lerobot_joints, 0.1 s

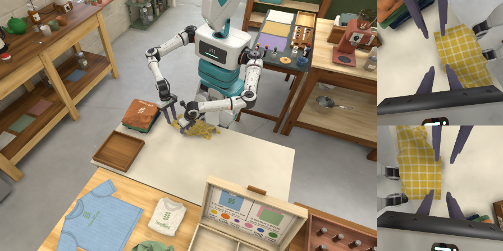R joints 77 22 -84 80 -95 76 -25, 525 -25 860, 4 26 -96, 99 -14 0, 40. L joints 81 28 -88 75 -85 76 -53, 539 93 860, -4 -27 -96, -99 13 0, 36. Torso joints 354. Base. Camera 1256 697 2018, -50 -40 -76, -62 78 0
{"right_j1.pos": 77.3, "right_j2.pos": 21.5, "right_j3.pos": -83.5, "right_j4.pos": 80.0, "right_j5.pos": -95.5, "right_j6.pos": 75.6, "right_j7.pos": -25.1, "right_grip.pos": 31, "left_j1.pos": 81.0, "left_j2.pos": 27.6, "left_j3.pos": -88.1, "left_j4.pos": 74.6, "left_j5.pos": -84.7, "left_j6.pos": 76.0, "left_j7.pos": -52.6, "left_grip.pos": 28, "t1.pos": 354.1, "forward.pos": 0.0, "left.pos": 0.0, "turn_left.pos": 0.0}

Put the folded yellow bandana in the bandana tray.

{"right_j1.pos": 78.2, "right_j2.pos": 24.7, "right_j3.pos": -81.5, "right_j4.pos": 82.4, "right_j5.pos": -93.3, "right_j6.pos": 76.2, "right_j7.pos": -26.6, "right_grip.pos": 31, "left_j1.pos": 81.9, "left_j2.pos": 29.8, "left_j3.pos": -86.2, "left_j4.pos": 74.7, "left_j5.pos": -82.3, "left_j6.pos": 77.5, "left_j7.pos": -54.8, "left_grip.pos": 28, "t1.pos": 354.1, "forward.pos": 0.0, "left.pos": 0.0, "turn_left.pos": 0.0}
